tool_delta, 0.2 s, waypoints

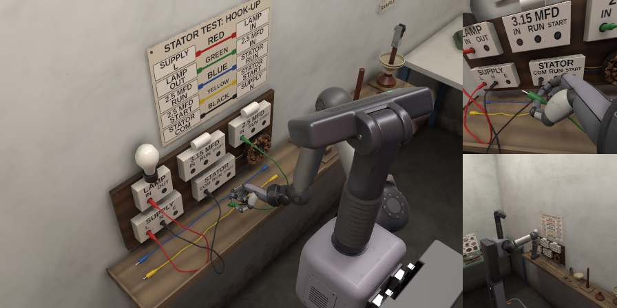R -12 1061 875, -78 50 -38, -48 -8 87, 1, tips 14 29 90, 15 48 92, 6 38 52, -9 36 47. Base. Camera 1181, -1 70 72, 100 1 0

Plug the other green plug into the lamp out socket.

R529500496477517516499t502508496i502493496m500500501r500500501
